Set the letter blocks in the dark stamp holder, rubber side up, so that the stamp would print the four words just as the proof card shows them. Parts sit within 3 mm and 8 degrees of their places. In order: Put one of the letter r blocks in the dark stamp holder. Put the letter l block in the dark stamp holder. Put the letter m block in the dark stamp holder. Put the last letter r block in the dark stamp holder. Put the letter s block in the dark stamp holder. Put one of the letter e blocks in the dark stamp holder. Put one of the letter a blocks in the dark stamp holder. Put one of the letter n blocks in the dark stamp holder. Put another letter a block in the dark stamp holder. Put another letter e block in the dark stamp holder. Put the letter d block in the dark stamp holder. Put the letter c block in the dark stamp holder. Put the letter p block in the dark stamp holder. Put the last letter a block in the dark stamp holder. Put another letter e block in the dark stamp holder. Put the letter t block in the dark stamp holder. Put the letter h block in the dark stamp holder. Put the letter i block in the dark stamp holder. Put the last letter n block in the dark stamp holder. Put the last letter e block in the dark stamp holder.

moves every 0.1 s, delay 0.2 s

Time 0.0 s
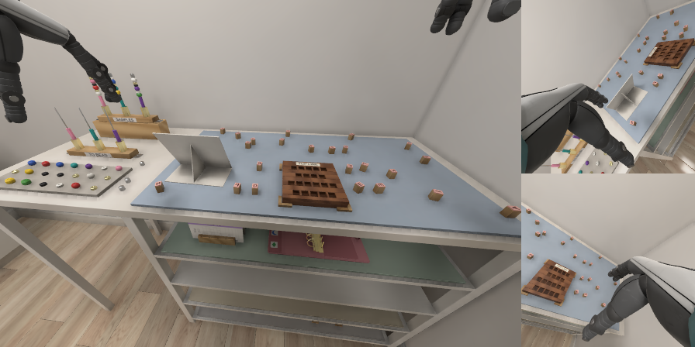C535 R553492310500600500538500592096t515488623i521606624m504606625e581485241 L431515319500600500462500408096t515512623i521394624m504394625e375513264 E523535

hold
R500497499 L500498499
R499491498e499500506 L499492498e499491496
R498484497501500500500e498496508 L499484498501500500500e498481492
R499478497e494491506 L499478498e499473490
R500474498e488487505 L499474498e501469489
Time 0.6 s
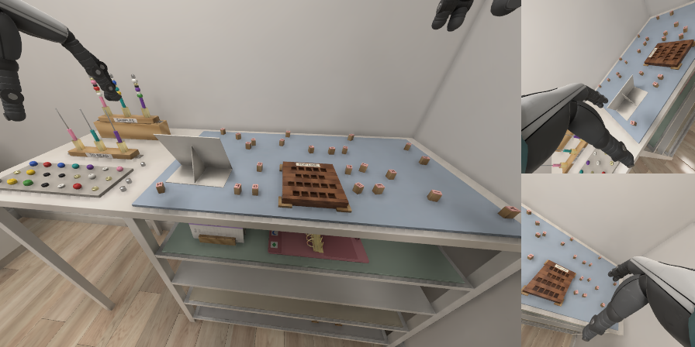C535 R553491310500600500538500592096t515488623i521606624m504606625e580487242 L431514319500600500462500408096t515512623i521394624m504394625e376513265 E523535

R500477500e489486503 L500477500e500471491
R500478500e490485501 L500479500e500473492
R500481500e492485500 L500481500e499476493
R499482501e492485500 L500481500e499476494
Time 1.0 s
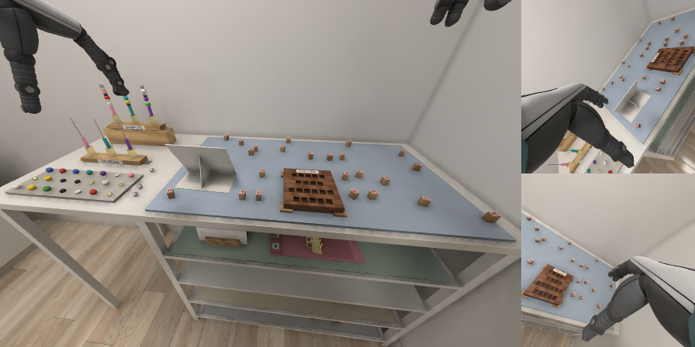C535 R555489314500600501538499592096t515488623i521606624m504606625e579491249 L433513324500600501462501408096t515512623i521394624m504394625e378510265 E523535

R500480501e491484499 L500479501e500474494
R500479501e491483499 L500479501e500474494
R500480501e491483499 L501480500e499474494
R501481501e491483499 L501480501e500474494
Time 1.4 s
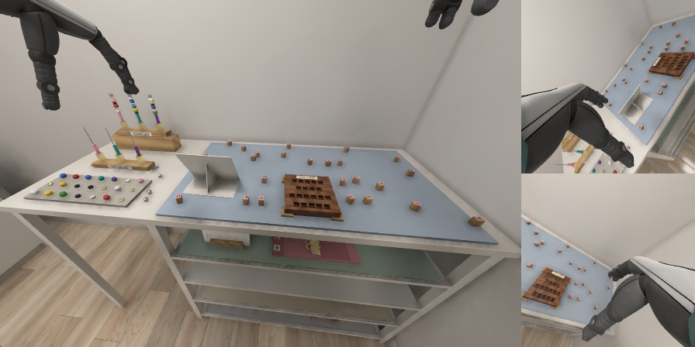C535 R556490319500600501538499592096t515488623i521606624m504606625e577494253 L434513328500600501462501408096t515512623i521394624m504394625e380508267 E523535

R501482501e491485499 L500481501e500475495
R501483502e491486500 L500483502e500477496
R501487502e494489502 L501487502e499479497
R501494502499500500500e497496504 L501493502499500500500e499486499
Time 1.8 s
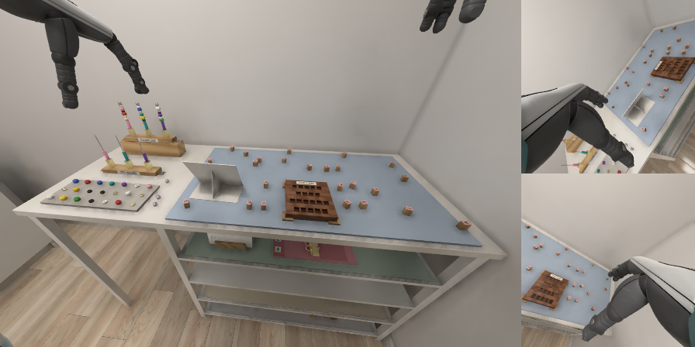C535 R559491324500600501538500592096t515488623i521606624m504606625e574496257 L436514333500600501462501408096t515512623i521394624m504394625e382506268 E523535

R501499502e497501504
R500501502e498503502 L500501501
Re499500500
hold
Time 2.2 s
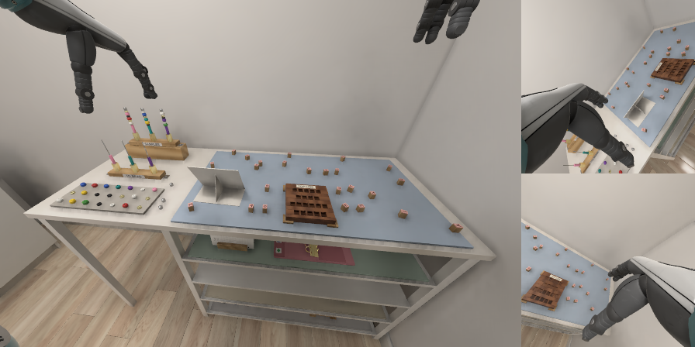C535 R560494327500600500539500592096t515488623i521606624m504606625e573498261 L438517336500600500462500408096t515512623i521394624m504394625e382504270 E523535

hold
B501499503
B505498510
R500500500 B511496521
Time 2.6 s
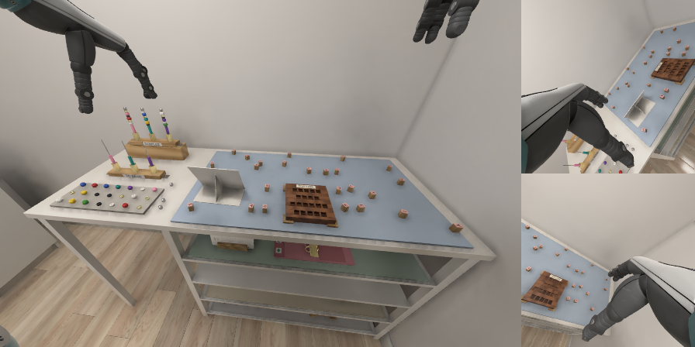C535 R560494327500600500539500592096t515488623i521606624m504606625e573498261 L438517336500600500462500408096t515512623i521394624m504394625e382505270 E523535

B517493532
B523491542
B528490550
B532489558
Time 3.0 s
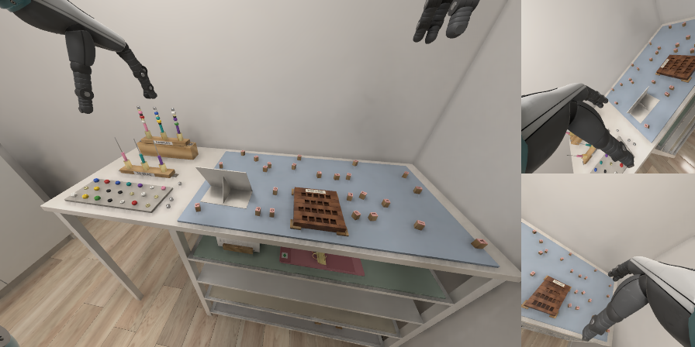C535 R560494327500600500539500592096t515488623i521606624m504606625e573499259 L438517336500600500462500408096t515512623i521394624m504394625e383505271 E523535

L500500501 B535488565
B537487571
B539486574
B541486575
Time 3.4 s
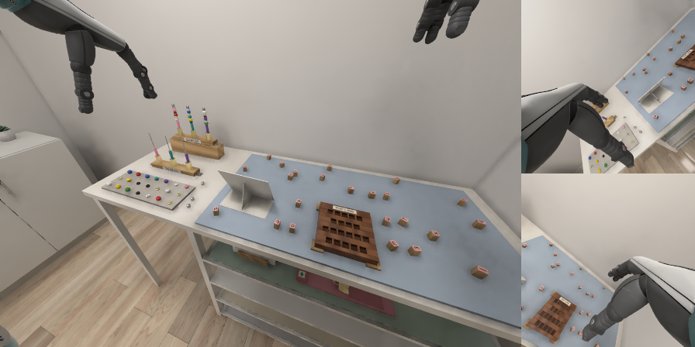C535 R560494327500600500539500592096t515488623i521606624m504606625e573498257 L438517336500600500462500408096t515512623i521394624m504394625e383505272 E523535

B541486576
B540486575
B539487572
B536488568
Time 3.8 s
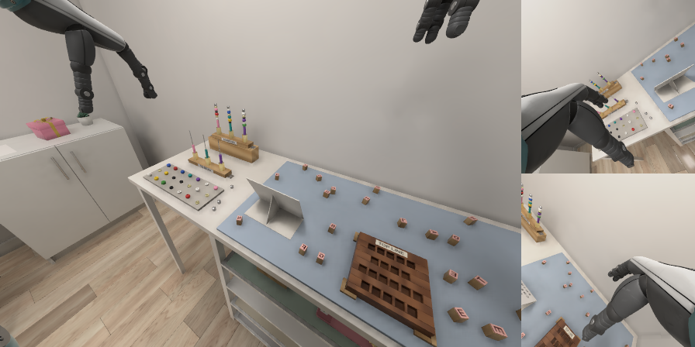C535 R560494327500600500539500592096t515488623i521606624m504606625e573498257 L438517336500600500462500408096t515512623i521394624m504394625e382504272 E523535

B533488562
B529489554
B525491546
B519493537
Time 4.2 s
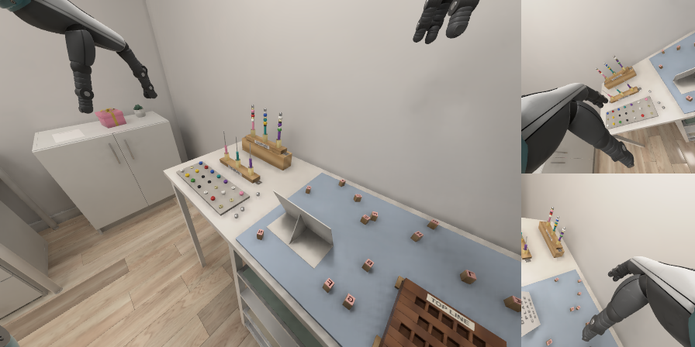C535 R560494327500600500539500592096t515488623i521606624m504606625e573498258 L438517336500600500462500408096t515512623i521394624m504394625e382505271 E523535

B514494527
B508496516
hold
hold
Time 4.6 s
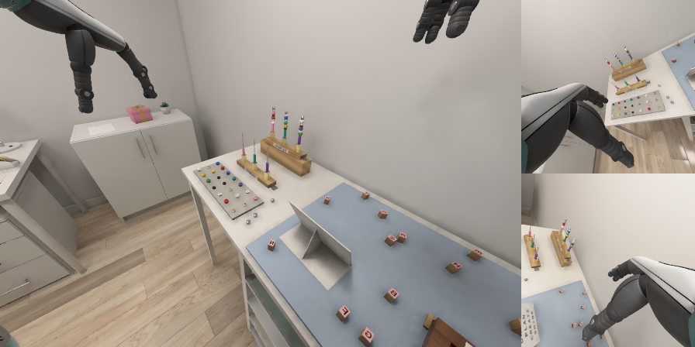C535 R560494327500600500539500592096t515488623i521606624m504606625e573498260 L438517336500600500462500408096t515512623i521394624m504394625e382504270 E523535

hold
hold
hold
hold
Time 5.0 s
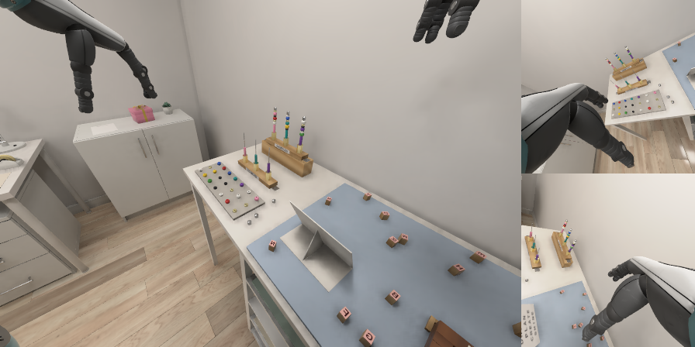C535 R560494327500600500539500592096t515488623i521606624m504606625e573498261 L438517336500600500462500408096t515512623i521394624m504394625e383504270 E523535

hold
E497500
E481503
E453509
E419515
E389520
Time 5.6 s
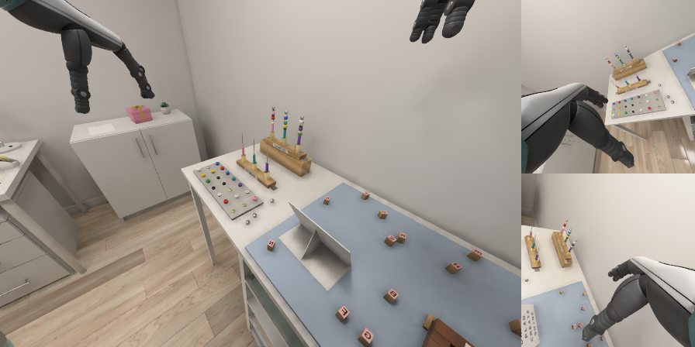C535 R558494328500600500536500593096t515488623i521606624m504606625e572498263 L435517334500600500464500407096t515512623i521394624m504394625e381504268 E522535

E370523
E364524
E372522
E394519
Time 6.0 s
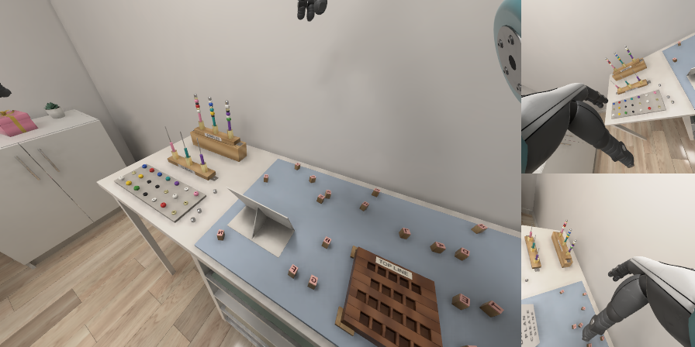C539 R511492343500600500494500600096t515488623i521606624m504606625e551497290 L397515298500600500506500400096t515512623i521394624m504394625e376503215 E497539

E426513
hold
hold
hold
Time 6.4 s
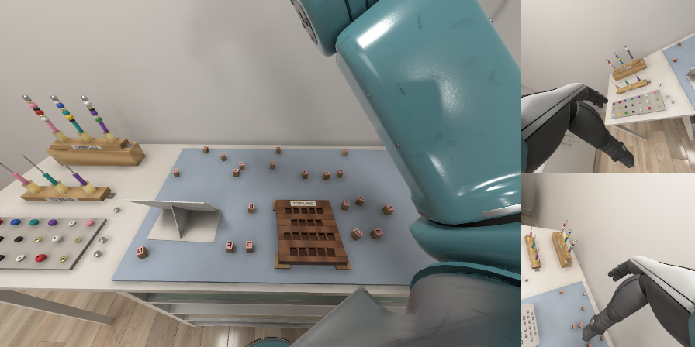C544 R455490335500600500447500585096t515488623i521606624m504606625e516495308 L376513241500600500553500415096t515512623i521394624m504394625e397501158 E468544

hold
hold
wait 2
R500498500 L500498500
R501492499e498495497 L501493499e501493499
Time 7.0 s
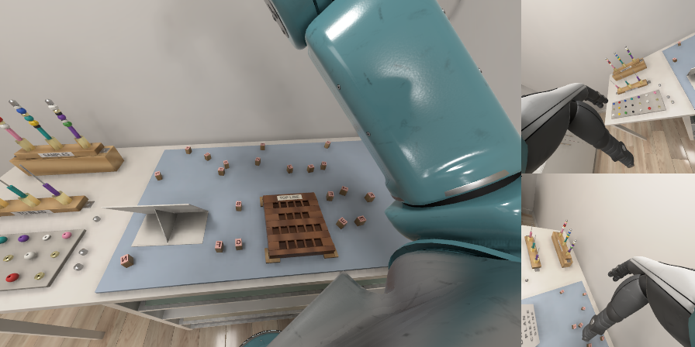C545 R449490333500600500442500582096t515488623i521606624m504606625e511495309 L376513234500600500558500418096t515512623i521394624m504394625e402501152 E465545

R502484498e497488494 L501485498e503484497
R502477497e497481490 L501478498e504476497
R500474498501500500500e497475484 L501474499e505472498
R499474500e498473483 L500474500501500500500e505472499
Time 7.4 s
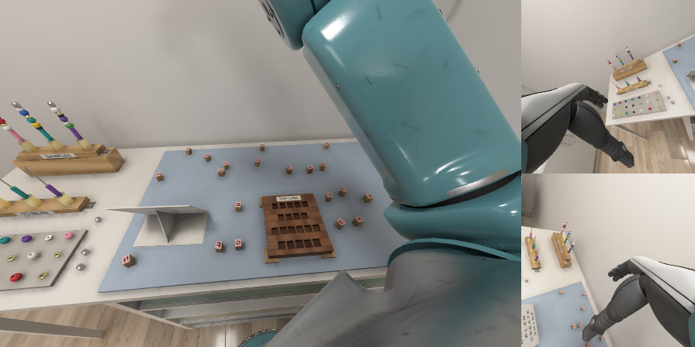C545 R448489333500600500442500582096t515488623i521606624m504606625e510495308 L375513235500600500558500418096t515512623i521394624m504394625e402500153 E465545

R500476501e499474484 L500476500e504474499
R500477501e499475485 L500478500e504475499
R499479500e499476486 L500479501e503475500
R499481501e500477488 L499481501e502476500
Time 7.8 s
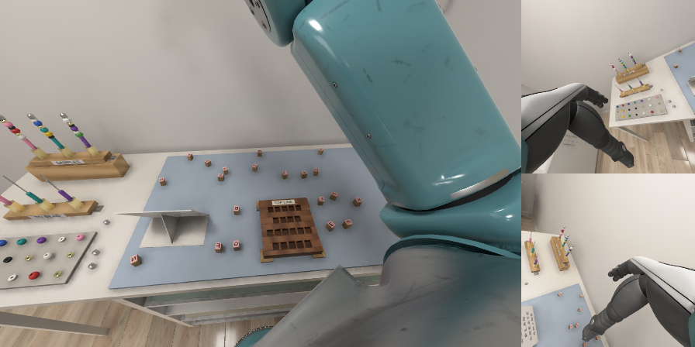C545 R446488336500600500442500582096t515488623i521606624m504606625e507493304 L373511238500600501558500418096t515512623i521394624m504394625e402498156 E465545

R499481501e500476486 L499481501e502477500
R499482502e500476486 L499482501e501478500
R499487501500500500500e499484497 L499487501499500500500e500480499
R499495502e498495504 L499494501e499488499
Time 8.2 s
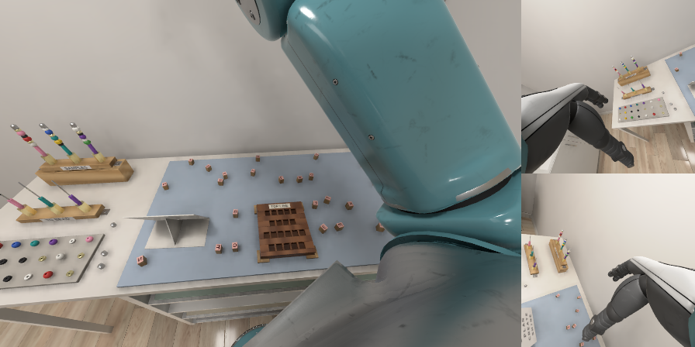C545 R444488339500600500442500582096t515488623i521606624m504606625e504491301 L371511241500600501558500418096t515512623i521394624m504394625e401496158 E465545

Re498500503
R499501501
R500499499500500500500
hold
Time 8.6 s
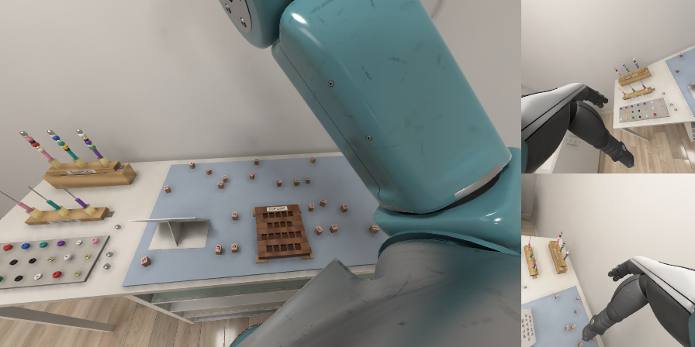C545 R442491342500600500442500582096t515488623i521606624m504606625e503493302 L369514243500600500558500418096t515512623i521394624m504394625e399497160 E465545

hold
Ri499500500m500496500
Ri497500500m500476497
Ri496500500m501450480 L500500500
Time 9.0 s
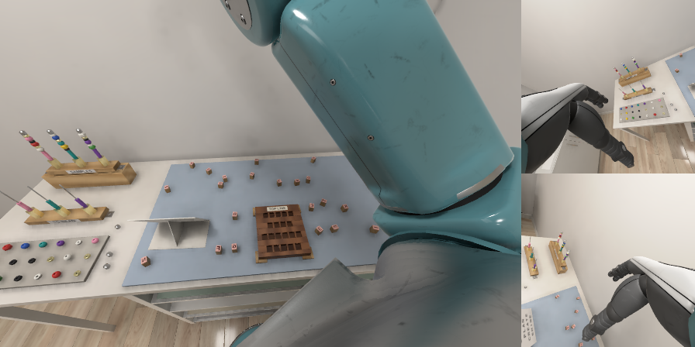C545 R442490341500600500442500582096t515488623i521606624m504606625e503493301 L370513243500600500558500418096t515512623i521394624m504394625e400497160 E465545

Ri495500500m502446456
Rm502466457
Rm501488474
hold
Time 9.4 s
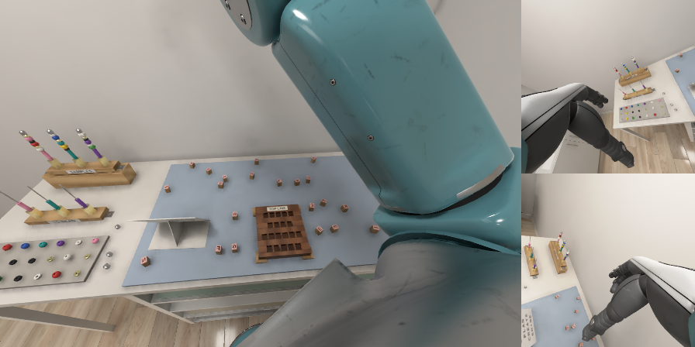C545 R442490341500600500442500582077t515488623i517605624m505556604e503493301 L370513243500600500558500418096t515512623i521394624m504394625e400497160 E465545

Rm500499495
hold
hold
hold
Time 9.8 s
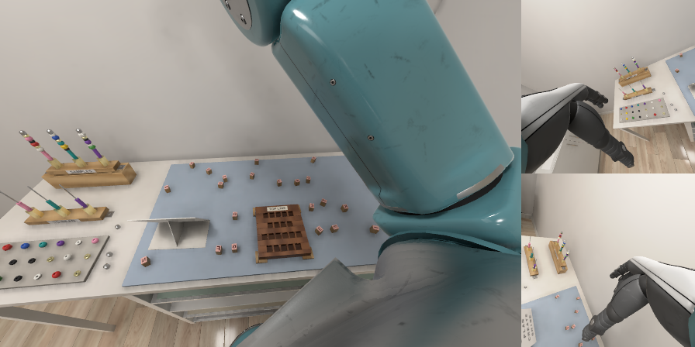C545 R442490341500600500442500582072t515488623i515605624m506544577e503493301 L370513243500600500558500418096t515512623i521394624m504394625e400497160 E465545

hold
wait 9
R500508503500499500500t500502501i500492502 L502507502
R502519505500497500500t500507502i500487502e503528534 L505516505500501500500
R504533509500494500500t500512501i500484501e511541546 L509528509500502500500
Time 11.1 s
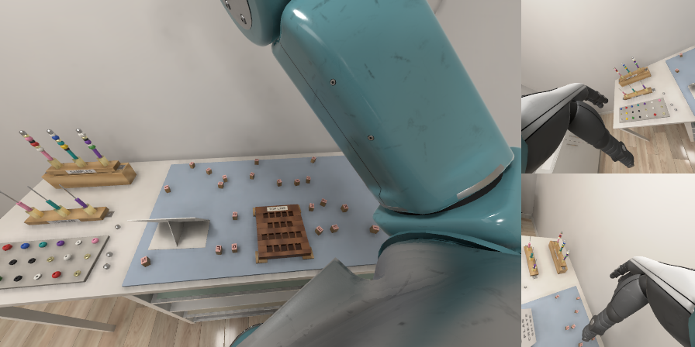C545 R442490341500600500442500582072t515488623i515605624m506544575e503493301 L370514243500600500558500418096t515512623i521394624m504394625e400497160 E465545

R507544510499491500500t500512501i500488500e518546547 L512538512500503500500
R509554511499489500500t500510500i500490500e528547546 L514546514500504500500
R509558512500488500500i500488500e535543541 L515550515500504500500
R509561512499488500500t500504498i500489500e539538533 L517551516500503500500
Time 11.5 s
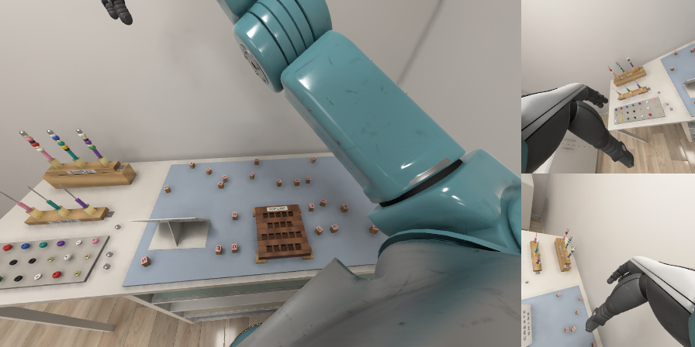C545 R444506345500600500434499575049t515501626i515587625m506544575e507509319 L374528247500600500555500416096t515512623i521394624m504394625e397501159 E465545

R509561512498488500500t500508499i500489499e537537526 L517552516500503500500e490511505
R510560512499488500500t500511500i500495500 L517552515501504500500e490512510
R509562514499488500500t500512500i500495500 L515553516500504499500
R509559513499488500500t500511500i500496500 L515551516500504500500
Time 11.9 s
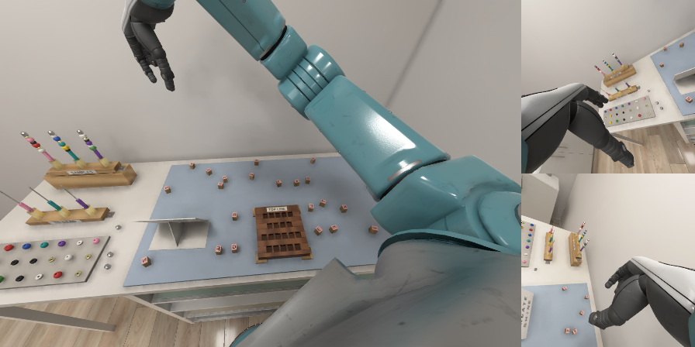C545 R448533351500600500422500562035t515509624i515573625m506544575e522527334 L381551254499600500550500414096t515512623i521394624m504394625e392506160 E465545

R510560513500489500500t500510500i500496500 L516552515500504500500
R510561513500489500500t500502499i500495499m500500499 L516551515501504500500
R509563513500488500500t501512497i502484496m500500497 L516551516501503500500
R508563512500488500500t500503500i499500500m500501500 L515547515501503500500
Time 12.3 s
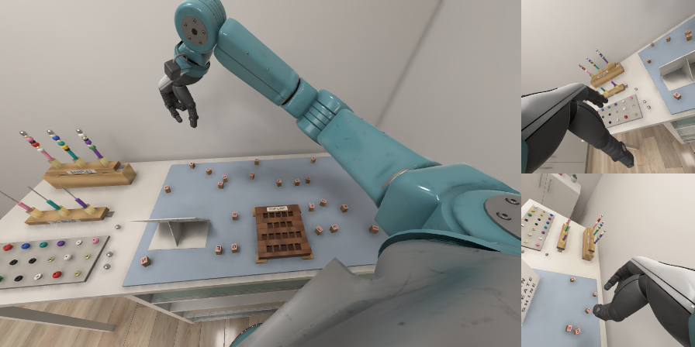C545 R452559356500600500412500548020t515522624i515569625m506543574e534546338 L387573261500600499545500411096t515512623i521394624m504394625e389507168 E465545

R509563513500489500500t500506499i500496499m500500501 L513542513500503500500
R510564513500489500500t501513497i501490497m500500498 L510532509500503500500
R509564512500489500500t499498501i499505501m500500501 L507521506
R508564511500489500500i499509502m500500501 L503510503
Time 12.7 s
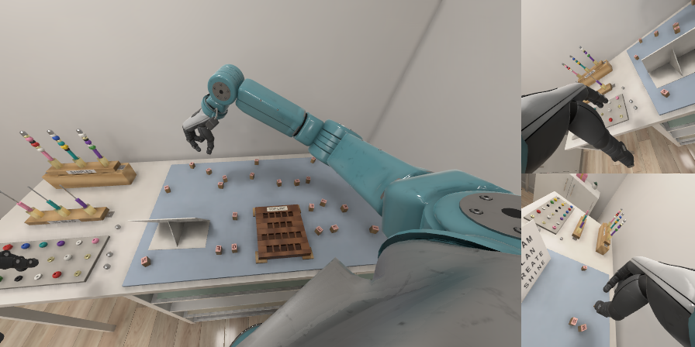C545 R456587362500600500405500531010t516528623i516562624m506544574e543561336 L394593267500600499541500409096t515512623i521394624m504394625e383509182 E465545

R507560510500490500500t499492502 L500503501
R506541508500493501500
R505520506500495501500
R503509503500497500500
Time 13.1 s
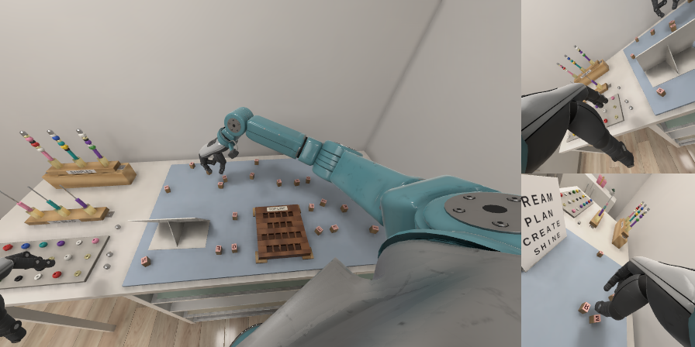C545 R460613366500600499401500517014t515526624i515567625m506544574e547572332 L395597268500600500540500408096t515512623i521394624m504394625e381512187 E465545

R501506501
R500503501
R500502501
R500501500500499500500
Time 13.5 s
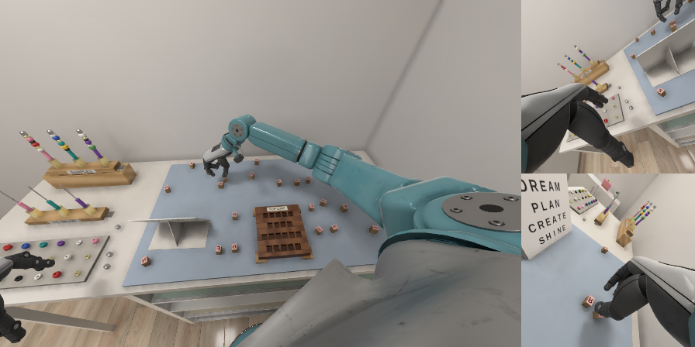C545 R461618368500600499401500513015t515526624i515568625m506544574e547574331 L395597268500600500540500408096t515512623i521394624m504394625e381512187 E465545

hold
hold
R500506497
R500514495501501500500
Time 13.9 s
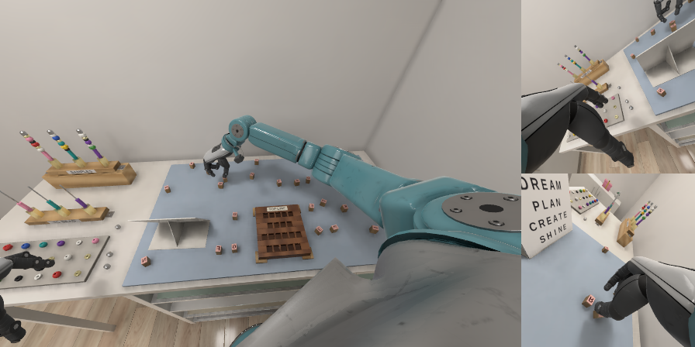C545 R461618368500600500401500512015t515526624i515568625m506544574e546574331 L395597268500600500540500408096t515512623i521394624m504394625e381512187 E465545

R500519496
R500520498
R500516499
R500512499
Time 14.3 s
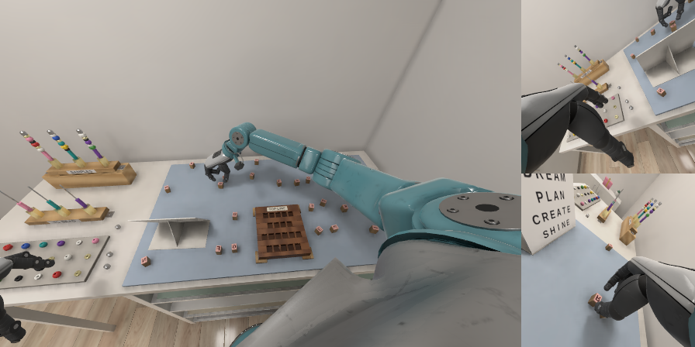C545 R461624366500600500401500513015t515526624i515568625m506544574e547577330 L395597268500600500540500408096t515512623i521394624m504394625e381512187 E465545

R500506500
hold
R500500500
hold
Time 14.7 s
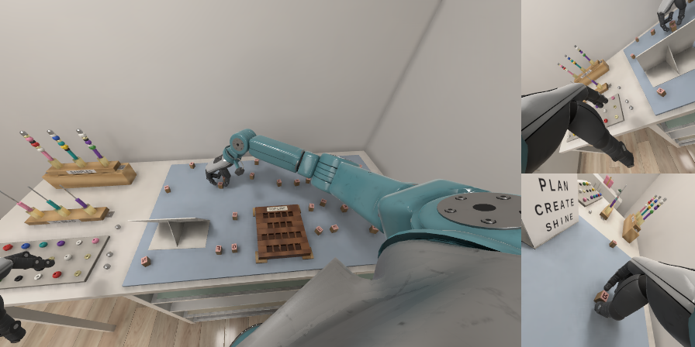C545 R461628366500600500401500513015t515526624i515568625m506544574e546579329 L395597268500600500540500408096t515512623i521394624m504394625e381512187 E465545

Rt500502500i500499500
Rt500504500i500496500
Rt500504500
Rt500504500i500496500
Rt500503500i500496500
Rt500503500i500496500
Rt500503500i500496500
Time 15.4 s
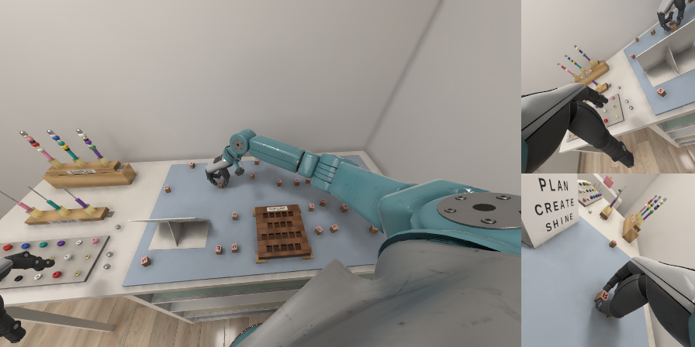C545 R461628366500600500401500513008t515530624i516564625m506544574e546579329 L395597268500600500540500408096t515512623i521394624m504394625e381512187 E465545

Rt500501500i500498500
Rt501507498i501493498m500500498
Rt501513496i502487495m500500497
R500499500t501514495i502486494m500500497
R500492500t501515495i502485495m500500497
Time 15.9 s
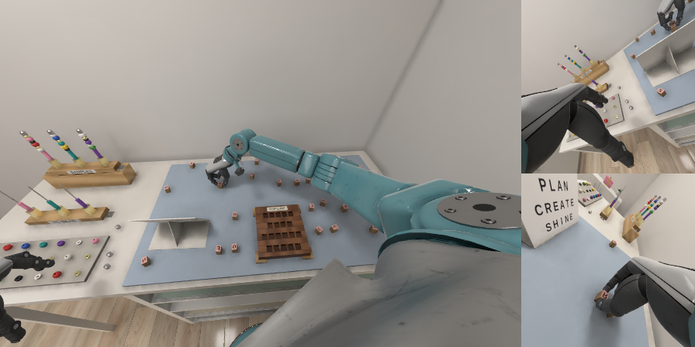C545 R461628366500600500401500513006t515532624i515561626m506544574e546579329 L395597268500600500540500408096t515512623i521394624m504394625e381512187 E465545

R501485500500499500500m500500497
R506479496500495500500m500500497
R512478490500490500500m500500497
R521486483500484500500
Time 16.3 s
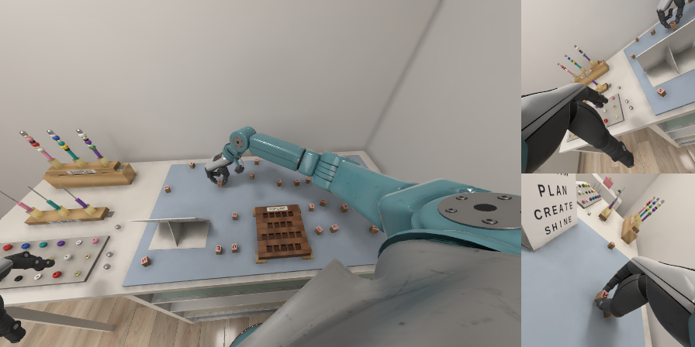C545 R461625366500600500401500512004t515533624i516560625m506544570e547577330 L395597268500600500540500408096t515512623i521394624m504394625e381512187 E465545

R528495477500477499500m500500497
R534499472499472499500
R538497468499469500500m500500497
R540494467499468500500
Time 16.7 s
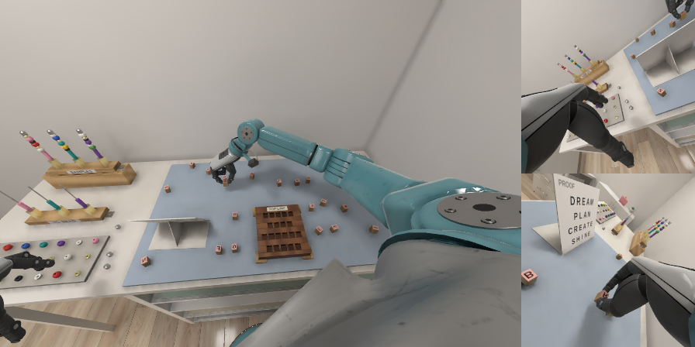C545 R469619359500600501401500489004t515533624i516560625m506544567e555576330 L395597268500600500540500408096t515512623i521394624m504394625e381512187 E465545

R540493467499468500500
R540495467499468500500m500501498
R540498468499467499500e522492497
R540500468499467499500
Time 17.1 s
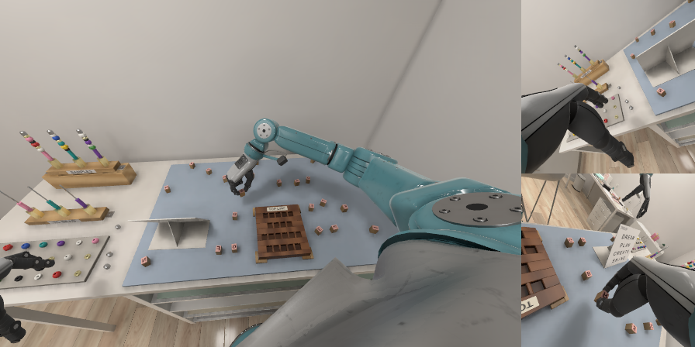C545 R486617345499600501416500446004t515533624i516560625m507544564e567574329 L395597268500600500540500408096t515512623i521394624m504394625e381512187 E465545

R540500467499468499500
R540501467499468499500
R539501468499468499500
R536500470499470500500
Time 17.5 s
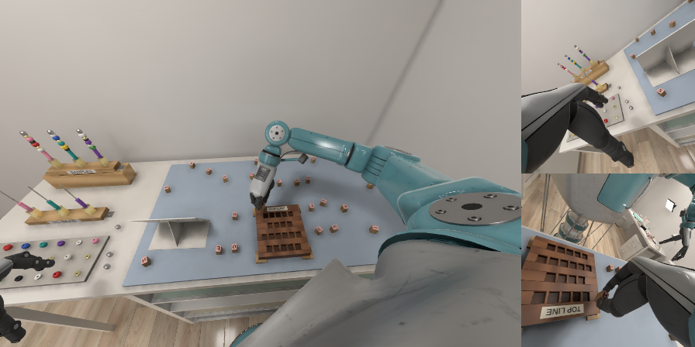C545 R504616331499600501451501413005t515533624i516560625m507545562e577571327 L395597268500600500540500408096t515512623i521394624m504394625e381512187 E465545

R533500473499474500500
R526501479499479499500
R518501485499485499500
R511503491499491499500
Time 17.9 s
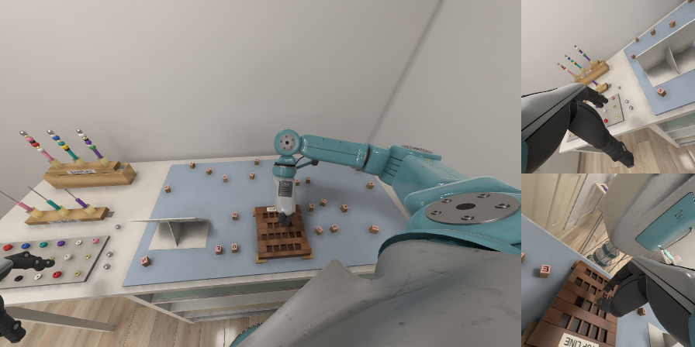C545 R519616319499600500493500400005t515533624i516560625m507545562e585568325 L395597268500600500540500408096t515512623i521394624m504394625e381512187 E465545

R506505495500495499500
R502504498
R500502500
hold
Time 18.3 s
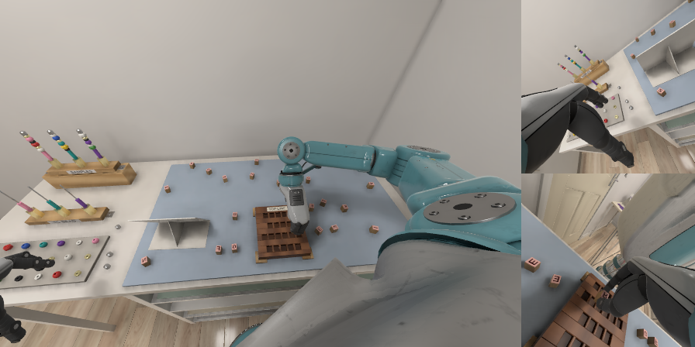C545 R525617314500600500509500400005t515533624i516560625m507545562e587568324 L395597268500600500540500408096t515512623i521394624m504394625e381512187 E465545

hold
hold
R498504500499501500500
R497508499
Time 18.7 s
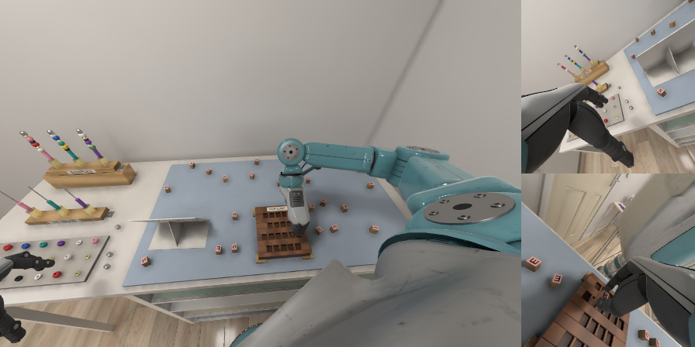C545 R525618314500600500509500400005t515533624i516560625m507545562e587568324 L395597268500600500540500408096t515512623i521394624m504394625e381512187 E465545

R498510499499501500500
R500510500
R501509500
R500508500
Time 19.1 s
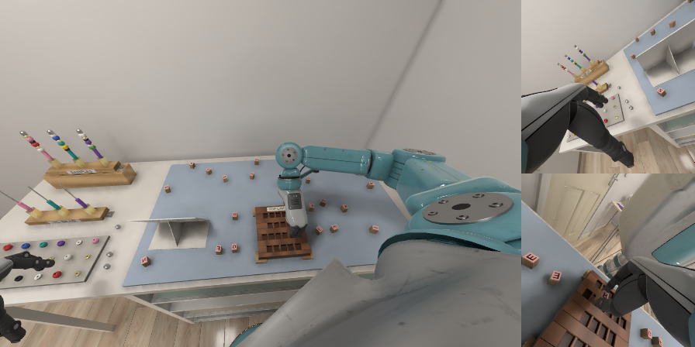C545 R524621314500600498508498400005t515533624i516560625m507545562e586570323 L395597268500600500540500408096t515512623i521394624m504394625e381512187 E465545

R499507500
R499506500
R500504500
hold
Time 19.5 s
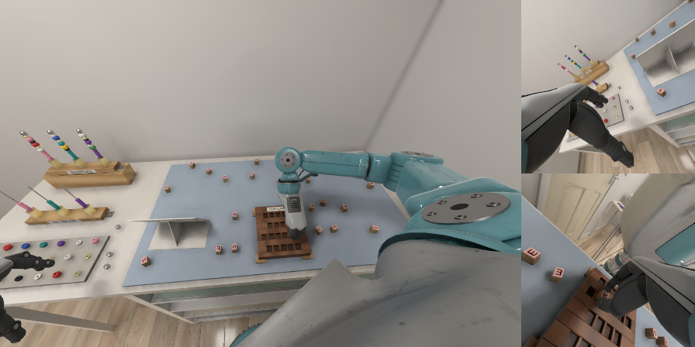C545 R524624314500600498508498400005t515533624i516560625m507545562e586571323 L395597268500600500540500408096t515512623i521394624m504394625e381512187 E465545

hold
hold
Rt501508498i501493498
Rt499500500i500499500
Rt500499500i500501500
